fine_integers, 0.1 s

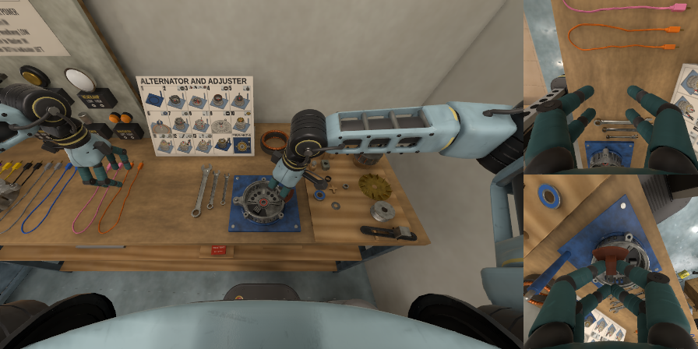R 401 -54 133, 10 13 -99, -83 56 -1, 8, tips 19 -12 130, 19 13 130, -19 5 128, -19 -5 128. L 425 417 158, 0 0 -100, 100 1 0, 44, tips 19 30 131, 19 -30 131, -19 -30 131, -19 30 131. Base. Head 0 54. Camera 126 2 579, 58 0 -81, 0 -100 0
40072,-5447,13287,-13987,26457,1050,789,1855,-1157,13008,1857,1252,13044,-1857,521,12760,-1857,-549,12755,42547,41660,15792,22112,22304,5,4359,1899,2969,13145,1857,-3010,13101,-1857,-2989,13127,-1857,2979,13082,0,0,0,14,9498

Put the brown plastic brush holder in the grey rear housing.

39832,-2111,11199,-13593,26575,1246,0,1855,324,12321,1857,-1169,11755,-1857,-1059,11864,-1857,1017,11899,42511,41687,15769,22110,22304,-7,4355,1900,2972,13142,1857,-2990,13094,-1857,-3019,13119,-1857,2988,13075,-10,-6,-1,-1,9497
